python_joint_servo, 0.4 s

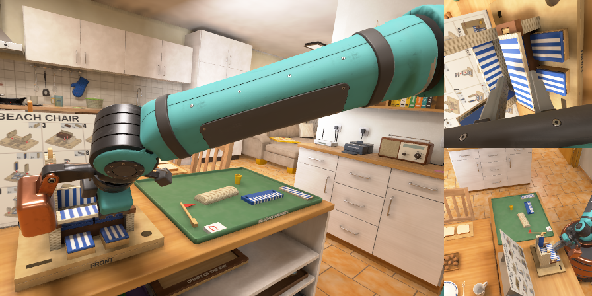R joints -72 -7 119 -50 45 -13, 365 543 918, 66 29 -69, -63 -28 -72, 30. Base. Camera -127 427 1136, 95 -24 -18, -22 -97 9
arm.servo_j([-1.255, -0.118, 2.070, -0.866, 0.787, -0.229])
arm.gripper.move(0.030)
base.move(0.000, 0.000, 0.000)

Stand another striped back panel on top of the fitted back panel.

arm.servo_j([-1.273, -0.121, 2.133, -1.077, 0.741, -0.032])
